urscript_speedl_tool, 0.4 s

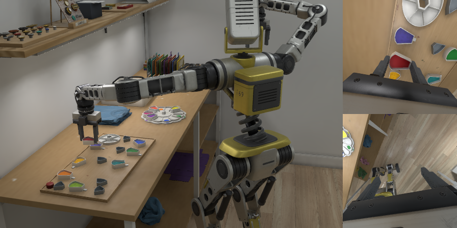R 424 434 2085, 0 100 0, 88 0 47, 110. L -367 726 1610, 0 100 0, 96 0 -28, 55. Base. Camera 1588, -1 36 93, 100 2 0

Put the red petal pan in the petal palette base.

speedl(in_tool([0.000, 0.000, 0.000, 0.00, 0.00, 0.00]), a=5) # right
rq_move(0) # right
speedl(in_tool([0.227, 0.039, -0.080, 0.00, 0.00, 0.02]), a=5) # left
rq_move(139) # left
set_base([0.000, 0.000, 0.000])
